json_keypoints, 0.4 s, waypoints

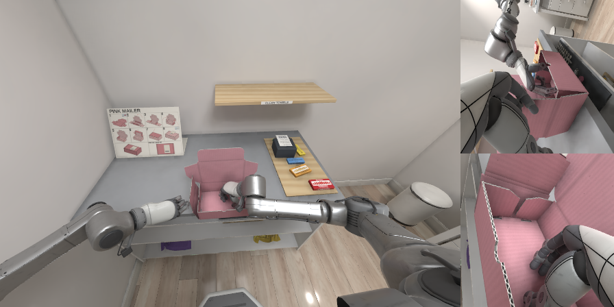R 516 -51 18, 0 0 -100, 74 68 0, 33, tips 15 27 134, 26 76 135, 7 76 135, -11 44 70. L 469 161 121, 72 -12 -69, 2 99 -16, 37, tips 13 -14 134, 16 -87 135, 7 -47 80, -11 -44 71. Base. Head -7 42. Camera 134 -9 681, 73 -9 -67, -12 -99 0
{"right": {"points": [516.5, -50.9, 138.3, 496.7, -68.5, 18.4, 535.4, -33.0, 18.3], "thumb": [14.8, 27.2, 133.7], "index": [25.6, 76.3, 135.1], "middle": [6.6, 75.5, 135.0], "ring": [-10.9, 43.8, 69.8]}, "left": {"points": [382.8, 176.2, 203.0, 469.3, 189.4, 116.1, 468.3, 133.4, 125.1], "thumb": [12.5, -14.0, 134.4], "index": [16.2, -86.7, 134.8], "middle": [6.6, -46.9, 80.3], "ring": [-10.9, -43.9, 70.8]}, "base": [0.0, 0.0, 0.000], "head": [-0.120, 0.739]}

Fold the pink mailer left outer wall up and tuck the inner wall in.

{"right": {"points": [516.3, -52.0, 129.6, 499.2, -66.8, 9.8, 530.7, -37.8, 9.4], "thumb": [14.7, 32.6, 132.7], "index": [24.7, 72.8, 134.2], "middle": [6.6, 73.1, 134.2], "ring": [-10.9, 43.8, 65.5]}, "left": {"points": [425.8, 141.0, 215.9, 485.4, 139.1, 107.9, 484.3, 84.0, 123.5], "thumb": [12.3, -13.4, 134.4], "index": [15.0, -88.7, 135.8], "middle": [6.6, -47.0, 79.9], "ring": [-10.9, -43.9, 70.9]}, "base": [0.0, -0.1, -0.001], "head": [-0.117, 0.740]}
